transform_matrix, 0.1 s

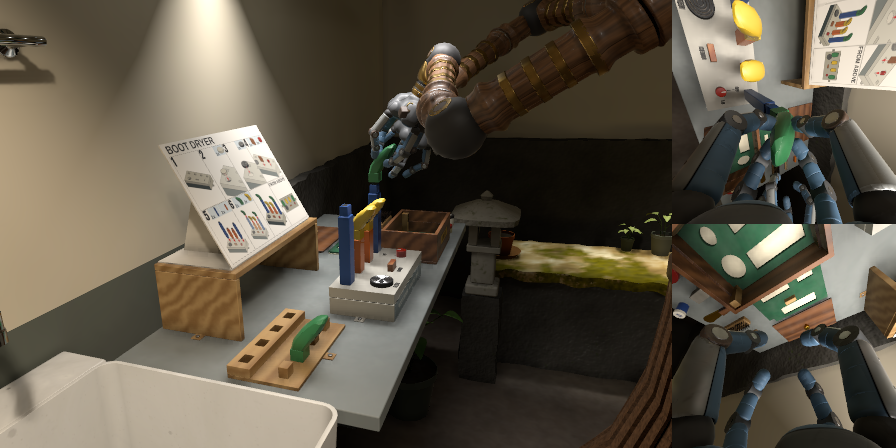R 680 -458 268, 51 -18 -84, 85 21 48, 70, tips 0 -45 178, 45 0 179, 0 44 179, -45 0 179. L 665 -205 341, 53 -3 -85, 66 65 39, 32, tips 0 26 178, 27 -1 178, 1 -26 178, -27 1 178. Base. Camera 416 1149 555, 27 -92 -28, -96 -27 -3
right matrix: -0.091 0.853 0.514 0.680 0.960 0.213 -0.182 -0.458 -0.265 0.477 -0.838 0.268; gripper: 0.070; thumb: 0.000 -0.045 0.178; index: 0.045 0.000 0.179; middle: 0.000 0.044 0.179; ring: -0.045 0.000 0.179
left matrix: -0.535 0.655 0.533 0.665 0.760 0.649 -0.035 -0.205 -0.369 0.387 -0.845 0.341; gripper: 0.032; thumb: 0.000 0.026 0.178; index: 0.027 -0.001 0.178; middle: 0.001 -0.026 0.178; ring: -0.027 0.001 0.178
base: 0.000 0.000 0.000

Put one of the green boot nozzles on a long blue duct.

right matrix: -0.091 0.853 0.514 0.680 0.960 0.213 -0.182 -0.458 -0.265 0.477 -0.838 0.269; middle: 0.000 0.045 0.179
left matrix: -0.532 0.655 0.537 0.666 0.760 0.649 -0.040 -0.204 -0.374 0.387 -0.843 0.340; gripper: 0.017; thumb: 0.000 0.017 0.174; index: 0.012 0.005 0.171; middle: -0.003 -0.014 0.173; ring: -0.013 -0.003 0.171
